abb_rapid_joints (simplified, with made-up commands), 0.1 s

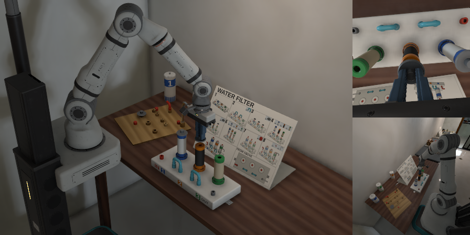R joints 41 25 116 0 40 -41, 407 -306 207, -1 1 -100, 0 100 1, 14. Torso joints 538. Base. Camera -796 -1515 1375, 56 63 -54, 75 -67 0
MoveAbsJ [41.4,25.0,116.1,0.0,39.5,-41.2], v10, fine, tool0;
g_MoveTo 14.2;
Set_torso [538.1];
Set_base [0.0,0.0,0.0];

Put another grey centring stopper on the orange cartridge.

MoveAbsJ [41.5,26.4,116.5,0.0,37.7,-41.4], v80, fine, tool0;
g_MoveTo 0.2;
Set_base [-0.1,0.0,0.0];
